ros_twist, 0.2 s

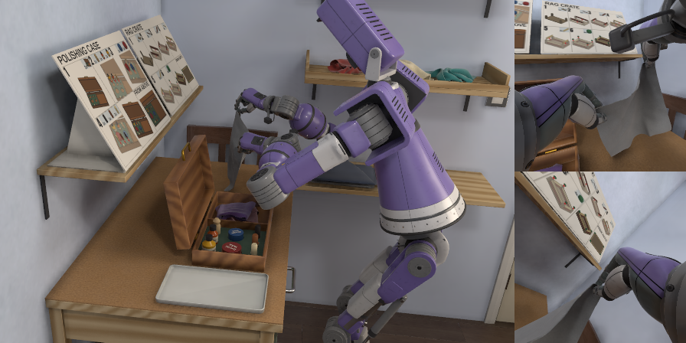R 607 -193 294, 70 -31 -64, 67 0 74, 0, tips 16 39 124, 17 52 125, 7 45 63, -10 43 56. L 514 -55 191, 54 -48 -70, -84 -26 -47, 0, tips 16 -42 123, 19 -54 124, 6 -45 62, -10 -43 56. Base. Camera -147 1474 826, 34 -85 -39, -92 -39 5

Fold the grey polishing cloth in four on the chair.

right_twist: {linear: {x: -0.001, y: -0.005, z: -0.004}, angular: {x: 0.02, y: 0.00, z: 0.02}}
right_gripper: {position: 0.000}
right_thumb: {thumb_x: 0.000, thumb_y: 0.000, thumb_z: 0.000}
right_index: {index_x: 0.000, index_y: 0.000, index_z: 0.000}
right_middle: {middle_x: 0.000, middle_y: 0.000, middle_z: 0.000}
right_ring: {ring_x: 0.000, ring_y: 0.000, ring_z: 0.000}
left_twist: {linear: {x: -0.003, y: -0.002, z: 0.002}, angular: {x: 0.02, y: 0.00, z: -0.02}}
left_gripper: {position: 0.000}
left_thumb: {thumb_x: 0.000, thumb_y: 0.000, thumb_z: 0.000}
left_index: {index_x: 0.000, index_y: 0.000, index_z: 0.000}
left_middle: {middle_x: 0.000, middle_y: 0.000, middle_z: 0.000}
left_ring: {ring_x: 0.000, ring_y: 0.000, ring_z: 0.000}
cmd_vel: {linear: {x: 0.000, y: 0.000}, angular: {z: 0.00}}
